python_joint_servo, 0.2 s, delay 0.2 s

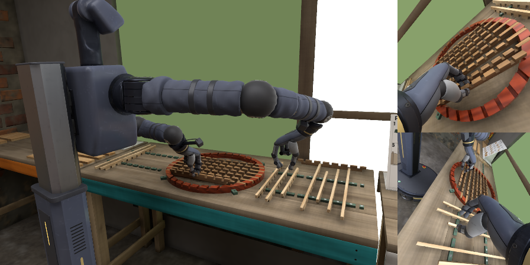R joints 87 76 -101 68 131 -84 -105, 450 -499 915, 0 0 -100, 0 100 0, 24, tips 15 27 124, 23 67 126, 6 67 126, -10 40 66, -21 39 59. L joints 55 -8 -96 99 18 -110 109, 378 -136 829, 5 0 -100, -98 -18 -5, 7, tips 15 -36 124, 24 -58 126, 7 -58 125, -9 -40 61, -20 -38 55. Torso joints 691. Base. Camera -452 -877 1269, 74 63 -23, 64 -77 -4
right.servo_j([1.516, 1.326, -1.768, 1.191, 2.294, -1.466, -1.827])
right.gripper.move(0.024)
right.move_thumb(0.015, 0.027, 0.124)
right.move_index(0.023, 0.067, 0.126)
right.move_middle(0.006, 0.067, 0.126)
right.move_ring(-0.010, 0.040, 0.066)
right.move_little(-0.021, 0.039, 0.059)
left.servo_j([0.968, -0.131, -1.670, 1.727, 0.320, -1.925, 1.905])
left.gripper.move(0.007)
left.move_thumb(0.015, -0.036, 0.124)
left.move_index(0.024, -0.058, 0.126)
left.move_middle(0.007, -0.058, 0.125)
left.move_ring(-0.009, -0.040, 0.061)
left.move_little(-0.020, -0.038, 0.055)
torso.move(0.691)
base.move(0.000, 0.000, 0.000)

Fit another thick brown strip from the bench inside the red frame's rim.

right.servo_j([1.518, 1.327, -1.768, 1.192, 2.294, -1.467, -1.825])
right.gripper.move(0.025)
right.move_thumb(0.015, 0.027, 0.125)
right.move_index(0.023, 0.066, 0.126)
right.move_ring(-0.010, 0.040, 0.065)
left.servo_j([0.930, -0.125, -1.663, 1.714, 0.276, -1.916, 1.884])
left.gripper.move(0.000)
left.move_thumb(0.017, -0.054, 0.117)
left.move_index(0.022, -0.049, 0.123)
left.move_middle(0.006, -0.049, 0.121)
left.move_ring(-0.010, -0.040, 0.061)
torso.move(0.690)
